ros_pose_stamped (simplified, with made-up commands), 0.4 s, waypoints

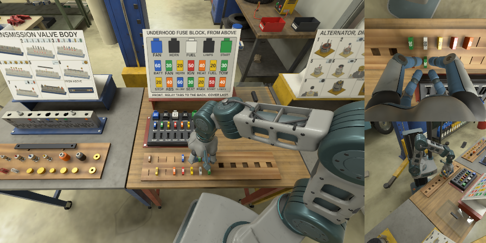R 272 261 67, 0 0 -100, 27 96 0, 29, tips 0 -24 157, 24 0 157, 0 24 157, -24 0 157. Base. Head 29 54. Camera 4 198 677, 51 28 -81, 48 -88 0
pose: {position: {x: 0.2716, y: 0.2606, z: 0.0675}, orientation: {x: -0.135, y: -0.991, z: 0.000, w: 0.001}}
gripper: {position: 0.0286}
thumb: {thumb_x: 0.0000, thumb_y: -0.0238, thumb_z: 0.1574}
index: {index_x: 0.0242, index_y: 0.0000, index_z: 0.1575}
middle: {middle_x: 0.0000, middle_y: 0.0238, middle_z: 0.1573}
ring: {ring_x: -0.0237, ring_y: 0.0000, ring_z: 0.1574}
base: {forward: 0.0000, left: 0.0000, turn_left: 0.000}
head: {pan: 0.505, tilt: 0.950}

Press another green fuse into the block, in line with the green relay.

pose: {position: {x: 0.2711, y: 0.2612, z: 0.0641}, orientation: {x: -0.135, y: -0.991, z: 0.000, w: 0.001}}
gripper: {position: 0.0283}
thumb: {thumb_x: 0.0000, thumb_y: -0.0235, thumb_z: 0.1571}
index: {index_x: 0.0241, index_y: 0.0000, index_z: 0.1575}
middle: {middle_x: 0.0000, middle_y: 0.0235, middle_z: 0.1573}
ring: {ring_x: -0.0243, ring_y: 0.0000, ring_z: 0.1572}
